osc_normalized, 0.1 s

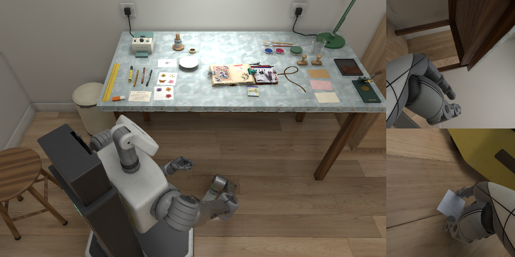R 435 -82 7, 11 -1 -99, -99 5 -11, 12, tips 22 65 122, 27 138 121, 6 47 80, -11 44 71. L 358 4 478, 18 -89 42, -98 -15 10, 2, tips 16 -37 134, 17 -64 136, 7 -47 80, -11 -44 71. Camera -190 -584 1666, 46 48 -75, 71 -70 0

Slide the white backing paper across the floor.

[0.010, 0.000, -0.004, 0.000, 0.000, 0.000, 0.80, 0.000, 0.000, 0.000, 0.000, 0.000, 0.000, 0.000, 0.000, 0.000, 0.000, 0.000, 0.000, 0.000, 0.000, 0.000, 0.000, 0.000, 0.000, 0.95, 0.000, 0.000, 0.000, 0.000, 0.000, 0.000, 0.000, 0.000, 0.000, 0.000, 0.000, 0.000]
